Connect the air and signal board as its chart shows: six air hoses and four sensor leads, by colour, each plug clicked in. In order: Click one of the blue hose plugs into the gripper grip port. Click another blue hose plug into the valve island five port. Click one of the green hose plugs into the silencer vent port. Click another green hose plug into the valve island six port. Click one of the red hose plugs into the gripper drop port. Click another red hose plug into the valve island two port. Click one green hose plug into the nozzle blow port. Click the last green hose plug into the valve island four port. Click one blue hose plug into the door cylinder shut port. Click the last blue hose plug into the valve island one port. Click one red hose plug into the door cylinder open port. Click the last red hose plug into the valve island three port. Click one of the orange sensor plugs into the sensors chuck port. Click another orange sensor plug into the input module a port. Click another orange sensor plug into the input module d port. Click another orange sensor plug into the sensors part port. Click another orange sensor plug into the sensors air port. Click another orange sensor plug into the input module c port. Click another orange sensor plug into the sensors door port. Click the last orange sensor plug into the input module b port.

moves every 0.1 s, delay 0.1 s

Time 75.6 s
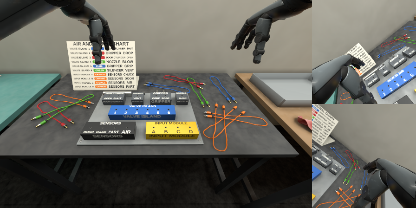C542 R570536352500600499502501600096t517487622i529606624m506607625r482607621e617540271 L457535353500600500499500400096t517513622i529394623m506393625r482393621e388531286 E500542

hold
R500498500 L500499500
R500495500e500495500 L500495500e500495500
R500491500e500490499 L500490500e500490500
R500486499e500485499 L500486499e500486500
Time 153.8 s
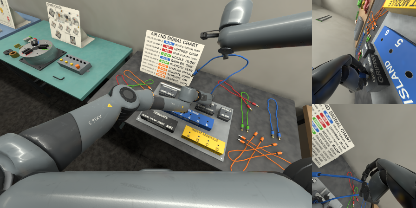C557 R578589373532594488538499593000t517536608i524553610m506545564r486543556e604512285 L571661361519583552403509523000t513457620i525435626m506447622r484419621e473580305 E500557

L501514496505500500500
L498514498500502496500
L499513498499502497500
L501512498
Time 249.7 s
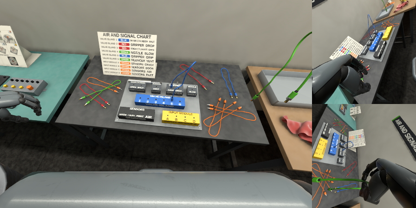C557 R624555336524594525430500571000t518536607i525553608m506545564r486543556e625541229 L381603307500600500435500424024t517474623i525433625m506433624r486432621e384523212 E500557

hold
hold
hold
hold
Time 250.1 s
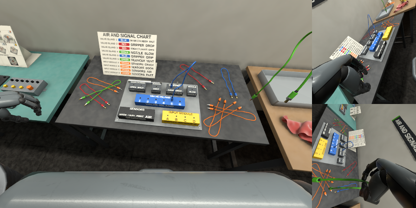C557 R624555336524594525430500571000t518536607i525553608m506545564r486543556e625541229 L381603307500600500435500424024t517474623i525433625m506433624r486432621e384523212 E500557

hold
hold
hold
hold
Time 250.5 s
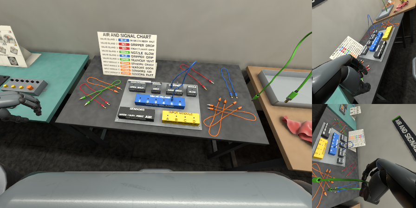C557 R624555336524594525430500571000t518536607i525553608m506545564r486543556e625541229 L381603307500600500435500424024t517474623i525433625m506433624r486432621e384523212 E500557

R496496502503499502500
R492493505506499505500
R490491506507499506500
R490489508508498506500
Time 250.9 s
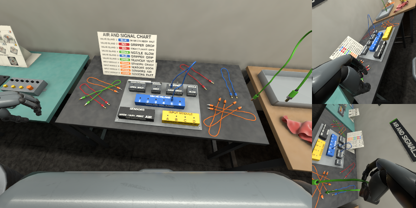C557 R622553337521593529429494570000t518536607i525553608m506545564r486543556e625542229 L381603307500600500435500424024t517474623i525433625m506433624r486432621e384523212 E500557

R486486510510498509500
R483483512512498511500
R481481514513498512500
R480479514513497513500
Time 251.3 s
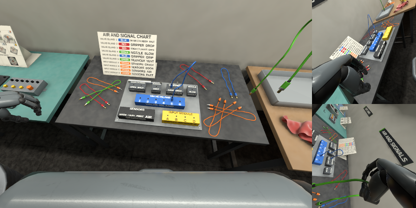C557 R616547342508590543429475566000t518536607i525553608m506545564r486543556e625544229 L381603307500600500435500424024t517474623i525433625m506433624r486432621e384523212 E500557

R481478514513497513500
R481478514513498513500
R481477513512498514500
R482476512511498515500
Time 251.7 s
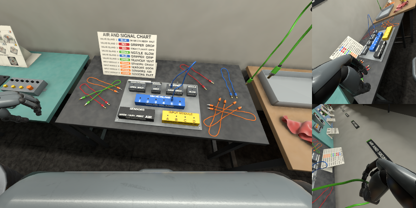C557 R607537349490580559434450557000t517536607i525553608m506545564r486543556e625548231 L381603307500600500435500424024t517474623i525433625m506433624r486432621e384523212 E500557

R483475511511499514500
R484475510510499514500
R485475510510499515500
R485475510509498515500
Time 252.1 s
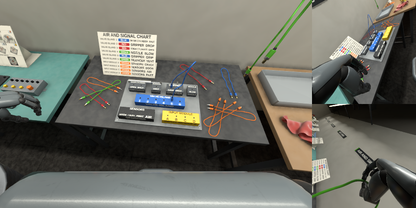C557 R599526354473566570446429546000t517536607i525553608m506545564r486543556e626551234 L381603307500600500435500424024t517474623i525433625m506433624r486432621e384523212 E500557

R485476510508498515500
R485476509507499515500
R486476508507499515500
R486476508506499515500
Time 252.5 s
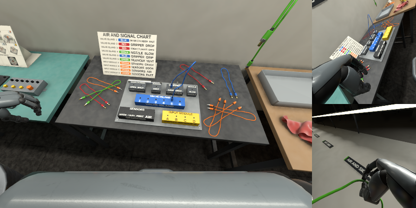C557 R592515359458549576464414535000t517536607i524553609m506545564r486543556e626555240 L381603307500600500435500424024t517474623i525433625m506433624r486432621e384523212 E500557

R486478509505498515500
R486479509504498515500
R486480509502498515500
R485481509501498514500
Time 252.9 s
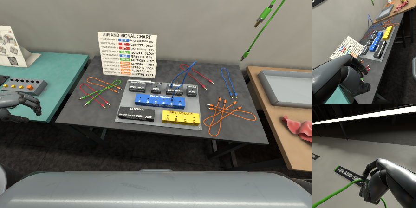C557 R586504363447532578483405528000t517536607i524553609m506545564r486543556e625560248 L381603307500600500435500424024t517474623i525433625m506433624r486432621e384523212 E500557

R484481509501498514500
R484482509500498514500
R483484509499497513500
R481486509498497512500
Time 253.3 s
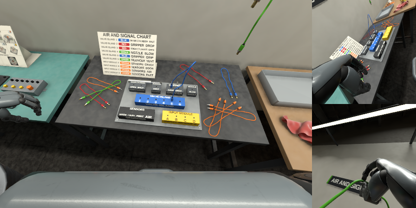C557 R579495368438520576503404527000t517536607i525553609m506545564r486543556e623562257 L381603307500600500435500424024t517474623i525433625m506433624r486432621e384523212 E500557

R479487510497497512500
R477487510496497512500
R474489509495496511500
R471491509494496510500
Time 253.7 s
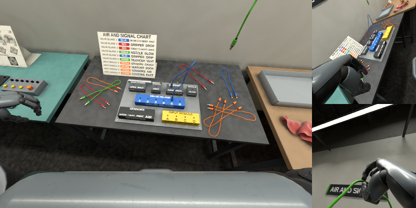C557 R569489372432511572519407532000t517536607i525553609m506545564r486543556e621562266 L381603307500600500435500424024t517474623i525433625m506433624r486432621e384523212 E500557

R469492509493496509500
R466493508492495508500
R462496507491495506500
R459498506490495505500
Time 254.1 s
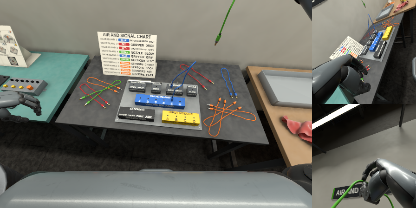C557 R555486376425508566529415544000t517536607i525553608m506545564r486543556e618558274 L381603307500600500435500424024t517474623i525433625m506433624r486432621e384523212 E500557

R457500504489495503500
R455502502489494502500
R453504499488494501500e493471511
R451507497488495499500
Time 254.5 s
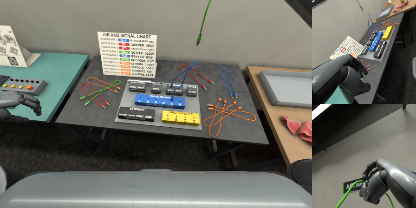C557 R536486378419514557529425559000t517536607i525553608m506545564r486543556e616549281 L381603307500600500435500424024t517474623i525433625m506433624r486432621e384523212 E500557

R453509495488495497500
R452512493488495495500
R453513490488495494500
R454516487489495492500
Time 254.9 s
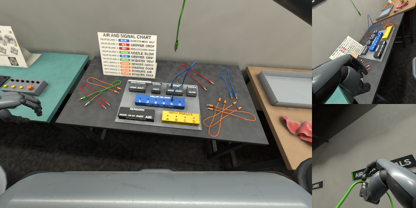C557 R515491376416526547522436574000t517536607i525553608m506545564r486543556e611538286 L381604307500600500435500424024t517474623i525433625m506433624r486432621e384523212 E500557

R457518485489496491500e487476508
R459520483489497490500
R461522481490497488500
R463524480490497487500
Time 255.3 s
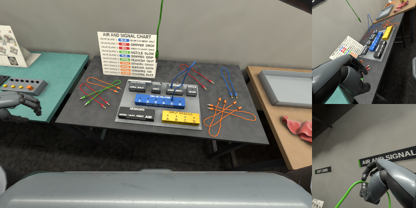C557 R495499370417543536509448585000t517536607i525553608m506545564r486543556e605528291 L381603307500600500435500424024t517474623i525433625m506433624r486432621e384523212 E500557

R466527478490497486500
R469528478491498485500
R473529477492498484500e481482508
R477529476492499484500e481481506
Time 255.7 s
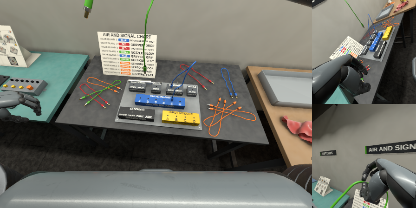C557 R480512361427564525496460592000t517536607i525553608m506545564r486543556e597521296 L381603307500600500435500424024t517474623i525433625m506433624r486432621e384523212 E500557

R483529476493500483500
R487530477493500482500
R491530478494500482500
R495529479495501482500
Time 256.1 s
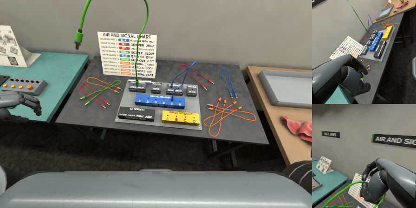C557 R473526350446582516487473595000t517536607i525553608m506545564r486543556e589514299 L381603307500600500435500424024t517474623i525433625m506433624r486432621e384523212 E500557

R499528481496502482500
R502527481496502482500
R506525481496502482500e484486500
R509523483497503482500
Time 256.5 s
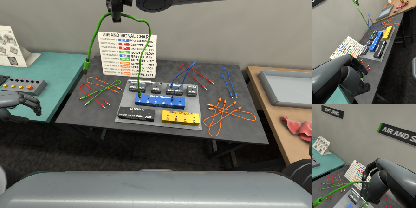C557 R472539341470595510483484597000t517536607i525553608m506545564r486543556e582510301 L381603307500600500435500424024t517474623i525433625m506433624r486432621e384523212 E500557

R512521484498504482500
R514520485498504481500
R517518486498504481500
R519516487498504482500
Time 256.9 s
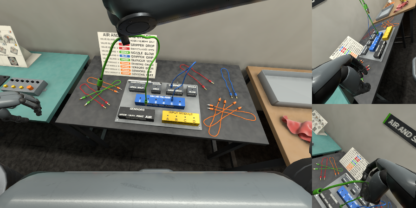C557 R478549334497600507485493599000t517536607i524553608m506545564r486543556e576505301 L381603307500600500435500424024t517474623i525433625m506433624r486432621e384523212 E500557

R518513489499504484500
R517511490499504486500
R515508492499503488500
R512506494499503490500
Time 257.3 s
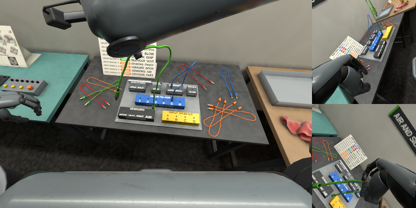C557 R487555329522598504490498599000t516536607i524553608m506545564r486543556e572502300 L381603307500600500435500424024t517474623i525433625m506433624r486432621e384523212 E500557

R510504496500503492500e494494497
R507503497500502494500
R504501498
hold
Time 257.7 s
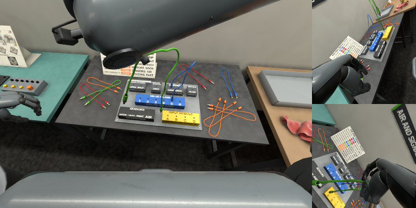C557 R492557326534594503493499600000t516536607i524553608m506545564r486543556e569500300 L381603307500600500435500424024t517474623i525433625m506433624r486432621e384523212 E500557

hold
R500500500
hold
hold
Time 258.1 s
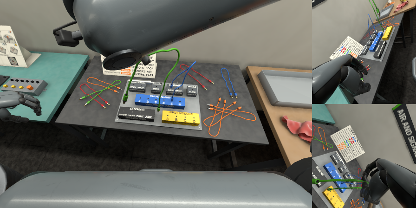C557 R492557326534594503494500600000t516536607i524553608m506545564r486543556e569500300 L381603307500600500435500424024t517474623i525433625m506433624r486432621e384523212 E500557

hold
hold
hold
hold
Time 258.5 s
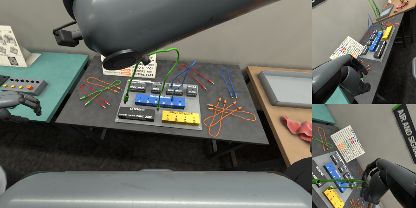C557 R492557326534594503494500600000t516536607i524553608m506545564r486543556e569500300 L381603307500600500435500424024t517474623i525433625m506433624r486432621e384523212 E500557

hold
hold
hold
hold
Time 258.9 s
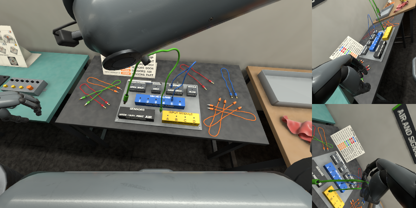C557 R492557326534594503494500600000t516536607i524553608m506545564r486543556e569500300 L381603307500600500435500424024t517474623i525433625m506433624r486432621e384523212 E500557

hold
hold
hold
hold
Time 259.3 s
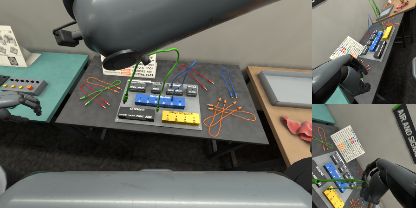C557 R492557326534594503494500600000t516536607i524553608m506545564r486543556e569500300 L381603307500600500435500424024t517474623i525433625m506433624r486432621e384523212 E500557

hold
hold
hold
hold
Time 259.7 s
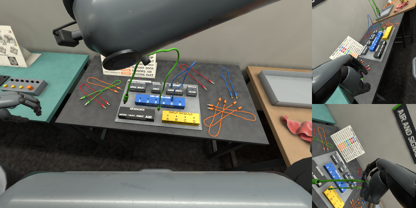C557 R492557326534594503494500600000t516536607i524553608m506545564r486543556e569500300 L381603307500600500435500424024t517474623i525433625m506433624r486432621e384523212 E500557

hold
hold
hold
hold
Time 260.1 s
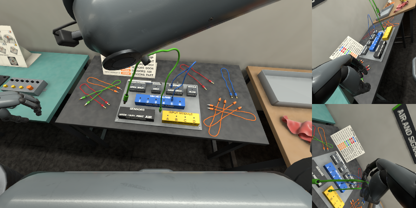C557 R492557326534594503494500600000t516536607i524553608m506545564r486543556e569500300 L381603307500600500435500424024t517474623i525433625m506433624r486432621e384523212 E500557

hold
hold
hold
hold
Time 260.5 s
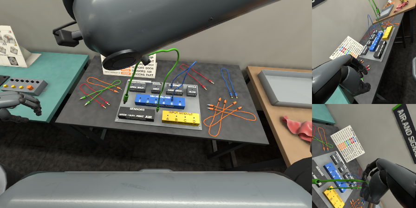C557 R492557326534594503494500600000t516536607i524553608m506545564r486543556e569500300 L381603307500600500435500424024t517474623i525433625m506433624r486432621e384523212 E500557

hold
hold
hold
hold
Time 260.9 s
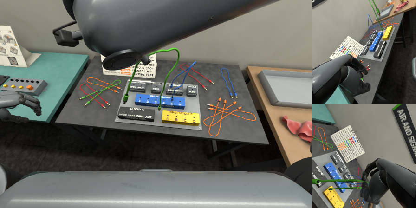C557 R492557326534594503494500600000t516536607i524553608m506545564r486543556e569500300 L381603307500600500435500424024t517474623i525433625m506433624r486432621e384523212 E500557

hold
hold
hold
hold
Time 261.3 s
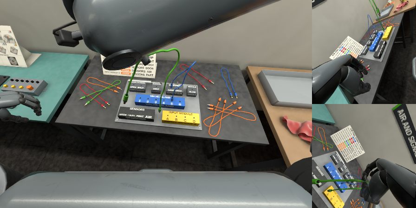C557 R492557326534594503494500600000t516536607i524553608m506545564r486543556e569500300 L381603307500600500435500424024t517474623i525433625m506433624r486432621e384523212 E500557

hold
hold
hold
hold
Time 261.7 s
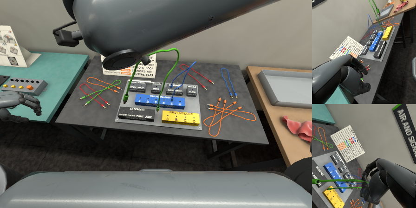C557 R492557326534594503494500600000t516536607i524553608m506545564r486543556e569500300 L381603307500600500435500424024t517474623i525433625m506433624r486432621e384523212 E500557

hold
hold
hold
hold
